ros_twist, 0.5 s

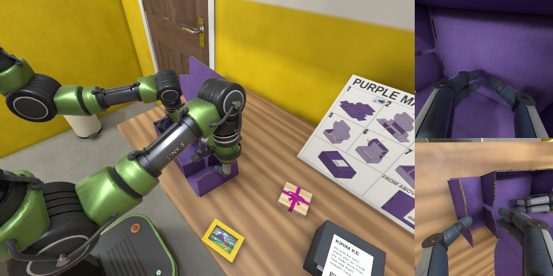R 471 -174 920, 5 44 -90, 10 89 45, 45, tips 0 -29 145, 12 33 147, -12 33 146. L 513 1 844, 17 -42 -89, 7 91 -41, 11, tips 0 14 145, 12 -15 147, -12 -14 147. Base. Camera 247 -448 1371, 42 56 -71, 78 -63 -3

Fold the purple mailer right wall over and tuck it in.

right_twist: {linear: {x: 0.000, y: 0.000, z: 0.000}, angular: {x: 0.00, y: 0.00, z: 0.00}}
right_gripper: {position: 0.064}
right_thumb: {thumb_x: 0.000, thumb_y: -0.010, thumb_z: -0.001}
right_index: {index_x: 0.000, index_y: 0.000, index_z: 0.000}
right_middle: {middle_x: 0.000, middle_y: 0.000, middle_z: 0.000}
left_twist: {linear: {x: 0.000, y: 0.000, z: 0.000}, angular: {x: 0.00, y: 0.00, z: 0.00}}
left_gripper: {position: 0.043}
left_thumb: {thumb_x: 0.000, thumb_y: 0.004, thumb_z: -0.002}
left_index: {index_x: 0.000, index_y: 0.000, index_z: 0.000}
left_middle: {middle_x: 0.000, middle_y: 0.000, middle_z: 0.000}
cmd_vel: {linear: {x: 0.000, y: 0.000}, angular: {z: 0.000}}
